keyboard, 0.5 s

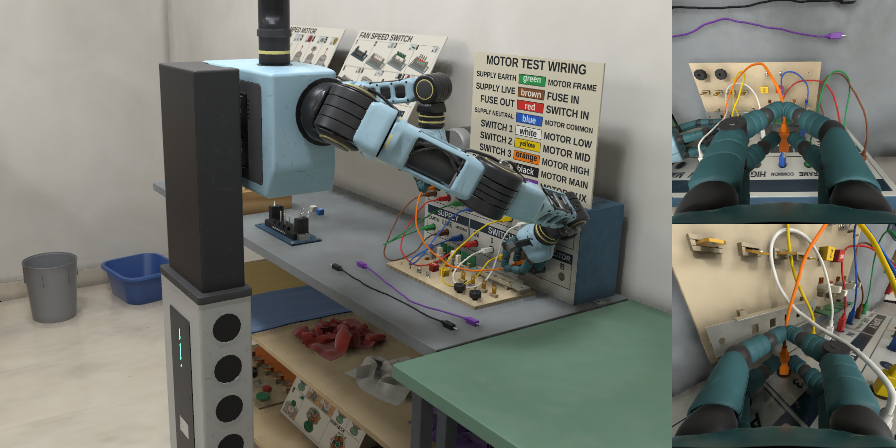R 404 578 1714, -31 71 63, -40 -70 59, 0, tips 18 -2 131, 19 7 132, -19 11 131, -19 -11 130. L 217 419 1808, 0 100 0, -50 0 87, 0, tips 19 3 131, 19 -6 132, -19 -10 131, -19 11 131. Base. Camera 1437, 0 27 96, 100 -1 0

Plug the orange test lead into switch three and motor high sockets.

R> a11 r14 s23 z21 thumb 0 -37 14 index 0 44 22 middle 0 40 20 ring 0 -40 20 L> d48 f20 s8 k4 l3
